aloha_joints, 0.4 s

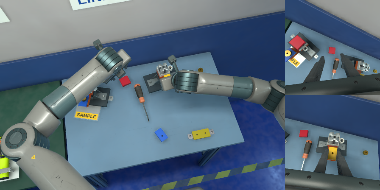R joints 59 15 -70 102 -149 94 67, 675 11 124, 53 5 -85, 9 -100 0, 27. L joints 80 42 -83 100 -114 76 90, 718 216 195, 38 -8 -92, 46 -85 26, 56. Torso joints 765. Base. Camera 154 213 1123, 43 -7 -90, -22 -98 -3
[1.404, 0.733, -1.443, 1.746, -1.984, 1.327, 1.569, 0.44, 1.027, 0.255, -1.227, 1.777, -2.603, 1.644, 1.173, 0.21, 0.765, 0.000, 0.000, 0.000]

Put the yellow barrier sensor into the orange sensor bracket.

[1.404, 0.733, -1.443, 1.746, -1.984, 1.327, 1.569, 0.44, 1.013, 0.257, -1.236, 1.765, -2.618, 1.622, 1.172, 0.17, 0.765, 0.000, 0.000, 0.000]
